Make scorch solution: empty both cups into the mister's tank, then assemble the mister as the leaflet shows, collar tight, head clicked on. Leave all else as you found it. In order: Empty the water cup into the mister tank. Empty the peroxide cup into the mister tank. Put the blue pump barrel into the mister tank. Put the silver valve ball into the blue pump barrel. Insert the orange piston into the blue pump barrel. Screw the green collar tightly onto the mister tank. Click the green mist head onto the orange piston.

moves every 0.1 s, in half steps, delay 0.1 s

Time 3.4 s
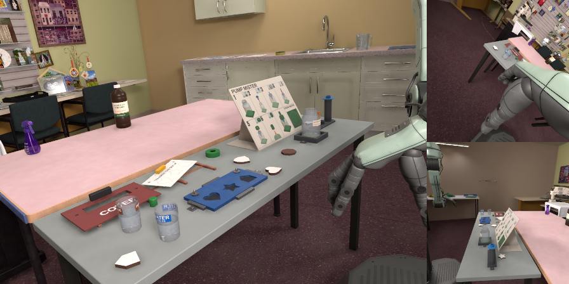C518 R566577372500600500410500544115t519487648i527625649m505626650r484626645e625550437

hold
B502500504
B506500513
B511500525
R500500500 B516501537
B520501547
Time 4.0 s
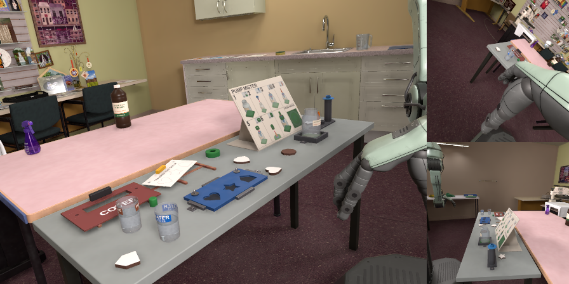C518 R568577369500600500409500541115t519487648i527625649m505626650r484626645e624550437

B524501554
B525501557
R500500500 B526501559
B525501557
B523501552
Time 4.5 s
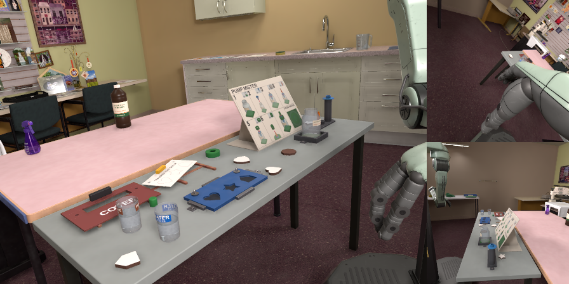C518 R579577357500600500402500521115t519487648i527625649m505626650r484626645e621550435

B519501545
B515501535
R500500500 B510501523
B505500509
R499500501
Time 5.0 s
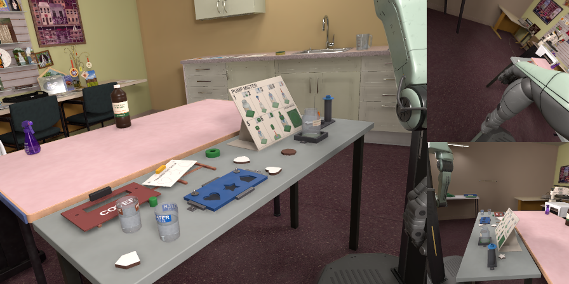C518 R589577349500600500400500505115t519487648i527625649m505626650r484626645e618550432

hold
hold
hold
R482502514496502496500t500502501i500497501m500497500r500497500
R463506529493506493500t500506501i500494501m500494500r500494500
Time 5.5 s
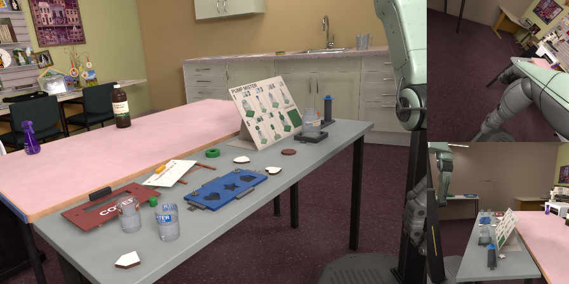C518 R588577350500600500400500506115t519487648i527625649m505626650r484626645e617550433

R448508545489510503500t500509501i500491501m500491500r500491500
R438508554484514515500t500510501i500491500m500490500r500490500
R431510562481516518500t500510500i500491499m500489500r500490500
R424512566481516515500t500510500i500490500m500489500r500490500
R421512569481516512500t500510500i500490500m500489500r500489500
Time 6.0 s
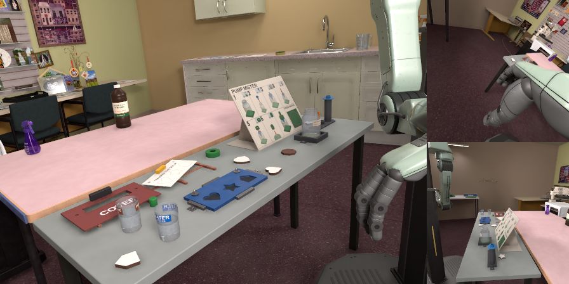C518 R571579363492599486402495517090t520502649i527610650m505611650r484611645e614556448

R421512569479516511500t500503500i500497500m500499500r500495500
R421512569479516511500t500516500i500491500m500496500r500496500
R421510569481518512500t500500499i500499500
R423510568481518512500t500498500m500499500
R423512568481516512500t500496500i500502500m500499500
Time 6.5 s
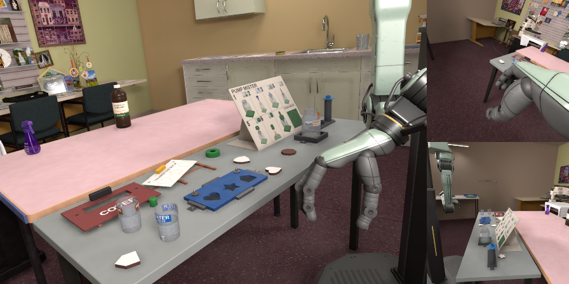C518 R551582380481594471406491532067t520515649i527600650m505603650r484603645e614560469

R421512569479516511500
R421512569479518511500
R423512568481518512500
R423512568481518512500
R423512568481518512500
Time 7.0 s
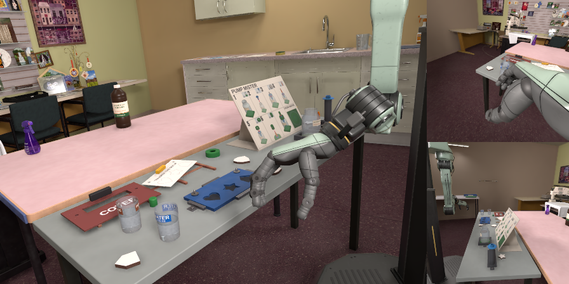C518 R527585400465583457414490549072t520511649i527602650m505602650r484603645e619561483

R423510568479516514500
R420512568479516514500
R420514568479518511500
R421514566479518511500
R421512563481518512500
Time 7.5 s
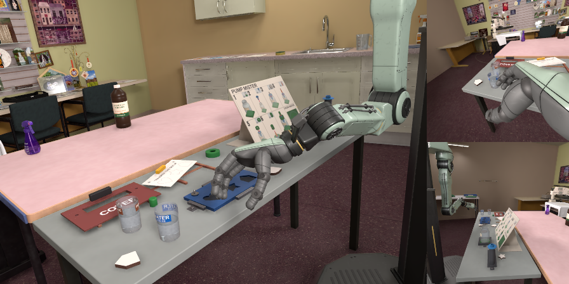C518 R505587418450569448423493563072t520511649i527602650m505602650r484603645e624561486

R418514564482518511500
R420516562482518511500
R425516553482516511500
R433518542485514508500
R445516525489512506500
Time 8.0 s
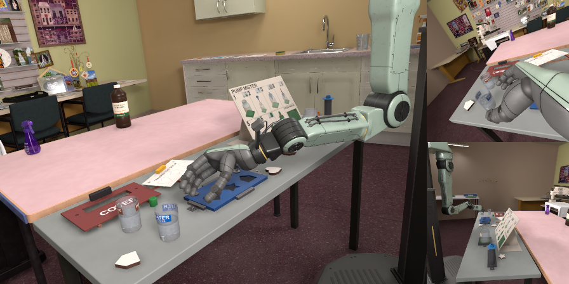C518 R483591435437554445433498574072t520511649i527602650m505602650r484603645e620561482

R460514512494508503500
R476510503
R490506499499502501500
R497502497
hold
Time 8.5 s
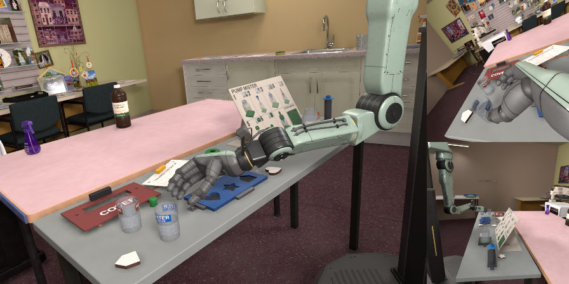C518 R476593437433550445437500578072t520511649i527602650m505602650r484603645e614561479

hold
hold
R495506490
R492512479
R487518472501500499500
R480522468
